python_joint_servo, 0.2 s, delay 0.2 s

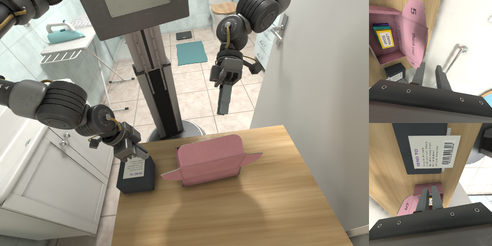R joints 79 36 -108 103 -50 -9 67, 488 -169 152, 5 31 -95, -100 8 -3, 9. L joints 79 39 -99 122 -28 -46 31, 556 85 304, 65 -48 -59, 62 -14 78, 27. Torso joints 876. Base. Camera 835 -93 645, -63 15 -76, 36 92 -12
right.servo_j([1.383, 0.620, -1.878, 1.800, -0.881, -0.151, 1.166])
right.gripper.move(0.009)
left.servo_j([1.374, 0.677, -1.722, 2.132, -0.487, -0.804, 0.546])
left.gripper.move(0.027)
torso.move(0.876)
base.move(0.000, 0.000, 0.000)

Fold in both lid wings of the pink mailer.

right.servo_j([1.458, 0.522, -1.901, 1.559, -0.938, 0.000, 0.974])
right.gripper.move(0.000)
left.servo_j([1.673, 0.563, -1.786, 1.601, -0.978, 0.061, 0.641])
left.gripper.move(0.000)
torso.move(0.879)
